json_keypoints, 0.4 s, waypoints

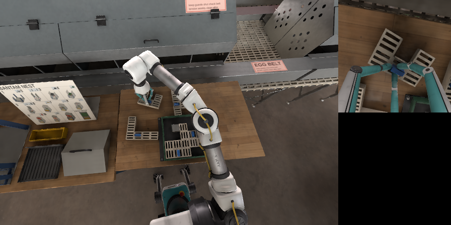R 776 51 49, 0 0 -100, -47 -88 0, 14, tips 0 -15 200, 12 6 201, -11 6 201. Base. Camera 413 -15 721, 35 -8 -93, -22 -98 0
{"arm": {"points": [776.5, 50.8, 168.7, 784.4, 65.8, 48.7, 768.4, 35.8, 48.7], "thumb": [0.0, -15.0, 199.6], "index": [11.5, 6.4, 201.0], "middle": [-10.6, 5.9, 200.9]}, "base": [0.0, 0.0, 0.000]}

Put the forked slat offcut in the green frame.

{"arm": {"points": [776.1, 50.6, 195.0, 780.8, 59.4, 75.0, 771.3, 41.5, 75.1], "thumb": [0.0, -11.9, 198.9], "index": [-2.4, 2.9, 196.6], "middle": [3.1, 2.4, 196.6]}, "base": [0.0, 0.2, 0.000]}
